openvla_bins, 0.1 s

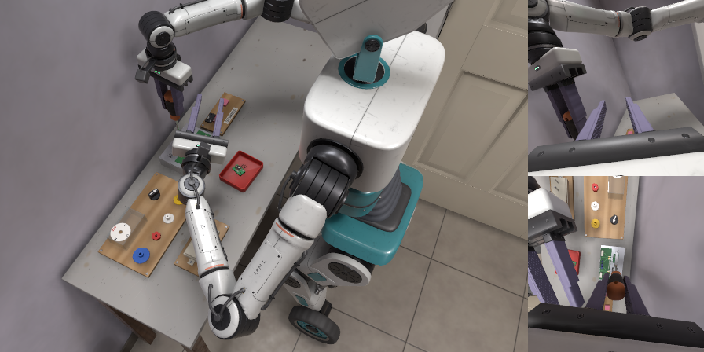R -243 -185 1177, -4 51 86, -86 -46 24, 33. L -140 -192 1145, 11 -87 48, 98 18 11, 47. Base. Camera 1887, -1 -53 -85

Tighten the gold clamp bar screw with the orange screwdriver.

128 128 128 126 149 162 1 128 128 128 128 128 128 93 128 128 128
